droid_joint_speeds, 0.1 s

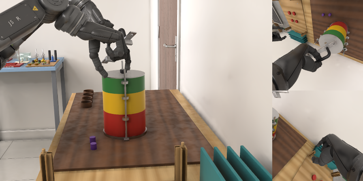R joints 132 69 -91 109 84 -70 33, 522 -305 300, 25 4 -97, 95 17 26, 28, tips 15 17 124, 15 77 126, 7 44 74, -10 40 66, -22 39 59. L joints 141 18 -95 93 93 -77 -51, 533 22 355, 83 36 -43, 3 73 68, 5, tips 16 -35 124, 24 -55 125, 10 -54 126, -10 -43 56, -22 -42 51. Torso joints 189. Base. Camera 494 -1175 456, 9 97 -24, 100 -9 -2

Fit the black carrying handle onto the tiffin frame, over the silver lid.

[0.00, 0.00, 0.00, 0.00, 0.00, 0.00, 0.00, 0.70, 0.000, 0.000, 0.000, 0.000, 0.000, 0.000, 0.000, 0.000, 0.000, 0.000, 0.000, 0.000, 0.000, 0.000, 0.000, -0.04, -0.07, -0.01, -0.07, 0.02, -0.13, -0.71, 1.00, 0.000, 0.000, 0.000, 0.000, 0.000, 0.000, 0.000, 0.000, 0.000, 0.000, 0.000, 0.000, 0.000, 0.000, 0.000, 0.000, 0.000, 0.000, 0.00]
